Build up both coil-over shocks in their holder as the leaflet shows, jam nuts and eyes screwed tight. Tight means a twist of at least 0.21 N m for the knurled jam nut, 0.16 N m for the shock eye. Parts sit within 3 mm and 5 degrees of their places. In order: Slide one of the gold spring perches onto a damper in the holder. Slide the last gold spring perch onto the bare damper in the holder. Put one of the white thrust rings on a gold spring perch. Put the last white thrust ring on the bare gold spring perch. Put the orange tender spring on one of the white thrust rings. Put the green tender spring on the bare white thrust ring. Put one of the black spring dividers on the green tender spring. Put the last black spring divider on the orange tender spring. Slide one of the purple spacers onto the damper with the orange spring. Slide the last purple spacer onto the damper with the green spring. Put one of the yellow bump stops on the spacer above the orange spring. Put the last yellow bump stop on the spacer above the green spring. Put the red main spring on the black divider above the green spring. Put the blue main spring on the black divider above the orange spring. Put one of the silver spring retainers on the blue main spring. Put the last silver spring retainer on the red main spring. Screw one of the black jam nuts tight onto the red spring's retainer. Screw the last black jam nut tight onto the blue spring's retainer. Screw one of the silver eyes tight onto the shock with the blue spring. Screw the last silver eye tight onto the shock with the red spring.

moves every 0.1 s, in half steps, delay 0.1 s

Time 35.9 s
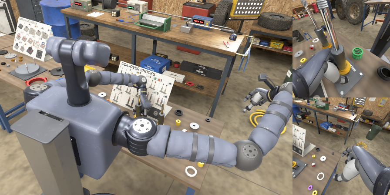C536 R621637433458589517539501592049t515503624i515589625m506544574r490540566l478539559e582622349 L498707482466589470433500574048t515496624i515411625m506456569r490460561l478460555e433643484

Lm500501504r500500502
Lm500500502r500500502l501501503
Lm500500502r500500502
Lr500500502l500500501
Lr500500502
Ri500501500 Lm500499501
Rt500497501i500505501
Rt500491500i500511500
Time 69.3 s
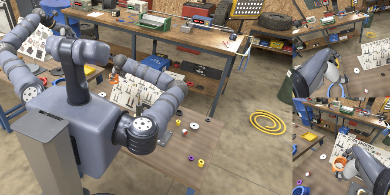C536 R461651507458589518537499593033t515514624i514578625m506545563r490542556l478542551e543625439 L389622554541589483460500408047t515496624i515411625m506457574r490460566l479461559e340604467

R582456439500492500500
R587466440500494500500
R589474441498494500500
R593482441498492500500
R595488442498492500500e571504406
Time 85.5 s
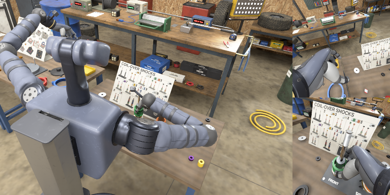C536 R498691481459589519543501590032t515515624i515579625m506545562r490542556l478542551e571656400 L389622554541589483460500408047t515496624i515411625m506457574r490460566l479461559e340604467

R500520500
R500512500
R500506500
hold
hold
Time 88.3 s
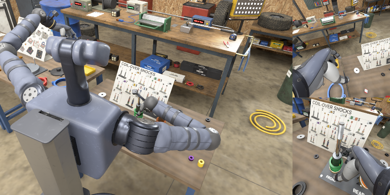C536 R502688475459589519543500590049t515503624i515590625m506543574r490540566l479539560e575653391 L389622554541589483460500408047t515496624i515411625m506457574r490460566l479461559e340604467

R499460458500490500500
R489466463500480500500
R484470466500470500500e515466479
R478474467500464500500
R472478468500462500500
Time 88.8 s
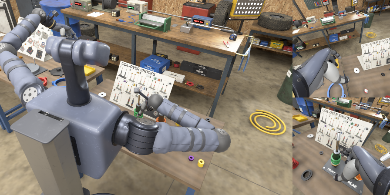C536 R500678464456589512526500597049t515503624i515590625m506543574r490540566l479539560e580645385 L389622554541589483460500408047t515496624i515411625m506457574r490460566l479461559e340605467

R467484473500462500500
R460492479500462500500
R454500484500464500500
R453510488500470500500
R454516492500478500500
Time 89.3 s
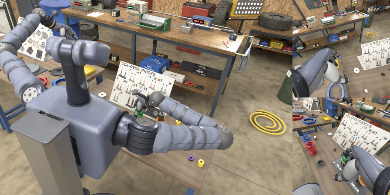C536 R490676457455589498494499600049t515503624i515590625m506543574r490540566l479539560e579644387 L389622554541589483460500408047t515496624i515411625m506457574r490460566l479461559e340605467

R449528497500486500500
R440542503
R433556510
R430570519e453556553
R433580524
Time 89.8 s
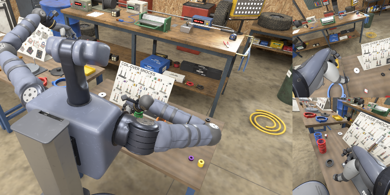C536 R475685457456589492482500598049t515503624i515590625m506543574r490540566l479539560e572653399 L389622554541589483460500408047t515496624i515411625m506457574r490460566l479461559e340605467

R438584527
R448584528
R460582525
R473566521
R486544513
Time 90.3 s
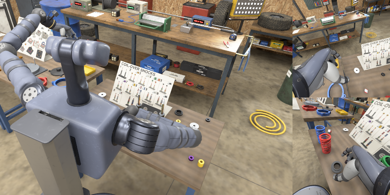C536 R459708464456589492482500598049t515503624i515590625m506543574r490540566l479539560e558669408 L389622554541589483460500408047t515496624i515411625m506457574r490460566l479461559e340604467

R497524505
R500510500
hold
hold
hold
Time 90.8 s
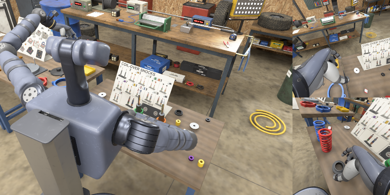C536 R457715466456589493483499598049t515503624i515590625m506543574r490540566l479539560e555673408 L389622554541589483460500408047t515496624i515411625m506457574r490460566l479461559e340604467

hold
R502510500
R500520500498498500500
R500528500e500504500
R500530500t500504500i500496500e497506496
R500528502t500505500i500495500e497508494
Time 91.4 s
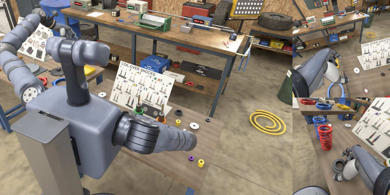C536 R457720466456589491482500598049t515503624i515590625m506543574r490540566l479539560e554674408 L389622554541589483460500408047t515496624i515411625m506457574r490460566l479461559e340605467

R500524500t500501500i500499500
Rt500505500i500495500r500500499l500500499
Rt500502500i500498500r499500500l500500499
R500500500t500505500i500495500r500500499
Rt500502500r500500501l500500501
Rt500504500i500495500
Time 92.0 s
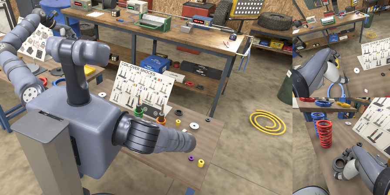C536 R457724466456589492482500598037t515511624i515582625m506543574r490540566l478539560e554676407 L389622554541589483460500408047t515496624i515411625m506457574r490460566l479461559e340605467

Rt500503500i500495500
Rt500504500i500499500
Ri501496500r500500499l501500499
Rt501509499i501490499m500500497r500500497l501500497
Rt501514499i501485498
Rm500500497r500500497l501500497
Rt501516498i501484498m500500497r500500497
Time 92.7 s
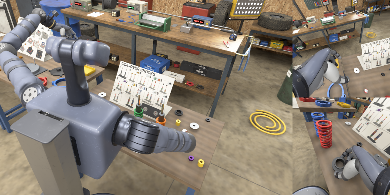C536 R457724466456589492482500598034t515513624i515579625m506543571r490540564l479539557e554676407 L389622554541589483460500408047t515496624i515411625m506457574r490460566l479461559e340605467

Rm500500497r500500497l500500498
Rm500500497r500500497l500500498
hold
Rt501515498i502484498m500500497r500501497l500501498
R500494500
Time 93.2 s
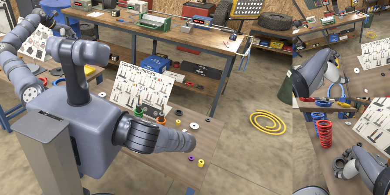C536 R457724466456589492482500598033t515513624i514579625m506544567r490540560l479539554e554676407 L389622554541589483460500408047t515496624i515411625m506457574r490460566l479461559e340605467

R500482500m500500497r500501498l500501498
R500464500
R502446500
R502426500500504502500m500501499r500501499l500501499
R502410502500508502500e512466522
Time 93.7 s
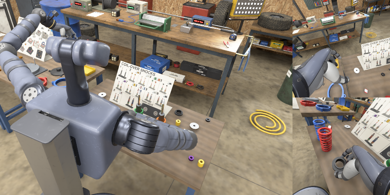C536 R457714466455589492482500598033t515513624i515579625m506544564r490541557l478541552e555673408 L389622554541589483460500408047t515496624i515411625m506457574r490460566l479461559e340605467

R506402501500510500500
R509398503500512498500r499501499
R513398504498514500500
R517398505498516500500e508448531
R524398508500518500500
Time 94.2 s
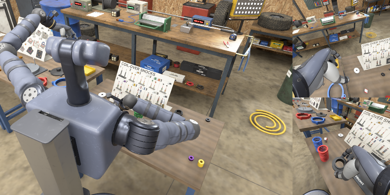C536 R460687467454589497494500600034t515513624i515579625m506545563r490542556l478542551e557663415 L389622554541589483460500408047t515496624i515411625m506457574r490460566l479461559e340605467

R528400511500518500500
R537404514500518500500
R546408516500516500500
R556416518500516500500
R565424523500516500500
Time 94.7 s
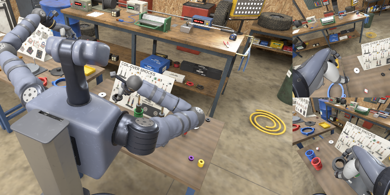C536 R470660471454589505511500599034t515513624i515579625m506545563r490542556l478542551e561648420 L389622554541589483460500408047t515496624i515411625m506457574r490460566l479461559e340605467

R574438527500514500500e530454476
R581454532500512500500
R581474530500508500500
R572496526500504500500
R554508521
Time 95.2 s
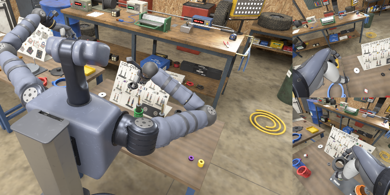C536 R491647479455589510522500598034t515513624i515579625m506545563r490542556l478542551e569639412 L389622554541589483460500408047t515496624i515411625m506457574r490460566l479461559e340605467

R537510516500502498500
R522506508
hold
hold
hold
hold
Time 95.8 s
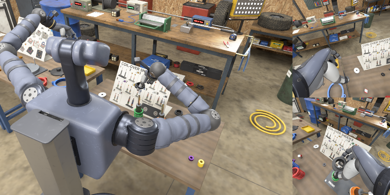C536 R498649482456589510523500597034t515513624i515579625m506545563r490542556l478542551e572640407 L389622554541589483460500408047t515496624i515411625m506457574r490460566l479461559e340605467

hold
R500512500
R498528498
R498552498
R500570498
R502582500
